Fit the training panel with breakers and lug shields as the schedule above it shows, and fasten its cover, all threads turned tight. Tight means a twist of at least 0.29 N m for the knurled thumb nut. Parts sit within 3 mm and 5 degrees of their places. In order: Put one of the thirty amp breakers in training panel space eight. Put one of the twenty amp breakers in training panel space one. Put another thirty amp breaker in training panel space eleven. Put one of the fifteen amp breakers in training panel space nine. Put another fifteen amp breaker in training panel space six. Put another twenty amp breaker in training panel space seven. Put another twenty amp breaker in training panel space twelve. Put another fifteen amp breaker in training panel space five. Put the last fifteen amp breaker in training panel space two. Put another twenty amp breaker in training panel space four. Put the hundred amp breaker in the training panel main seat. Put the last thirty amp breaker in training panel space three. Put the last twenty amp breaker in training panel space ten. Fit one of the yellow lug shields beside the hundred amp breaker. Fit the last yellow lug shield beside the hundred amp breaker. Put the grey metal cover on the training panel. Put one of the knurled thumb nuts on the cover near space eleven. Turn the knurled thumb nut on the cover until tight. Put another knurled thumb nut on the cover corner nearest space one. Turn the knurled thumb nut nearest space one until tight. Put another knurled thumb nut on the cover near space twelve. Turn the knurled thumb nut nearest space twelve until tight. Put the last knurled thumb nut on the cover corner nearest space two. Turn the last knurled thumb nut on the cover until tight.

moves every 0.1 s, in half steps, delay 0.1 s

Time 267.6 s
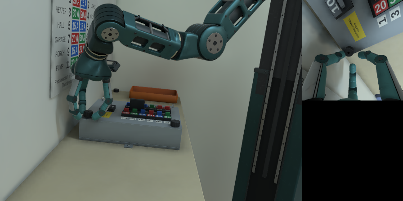C513 R467554439492600501546504411037t500468654i521512652m479512652e541506454

R485498533t500506499i501501500
R450500529t500501500
R436502534
R453504509m506496498
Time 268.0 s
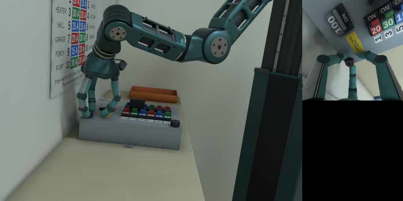C513 R465554446493600501546504411036t500476652i521512652m474515654e536503456

R481500470
R501496440m501500500
R502498422
R514500445i494497499
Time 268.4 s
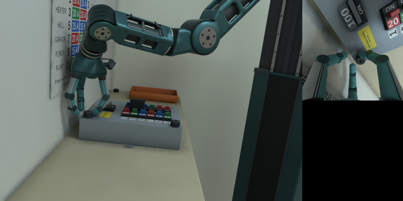C513 R462553441493600500546503411037t500475652i527516654m479512652e532498450

R535504495
R553502529
R563502542
R538502541t500508498
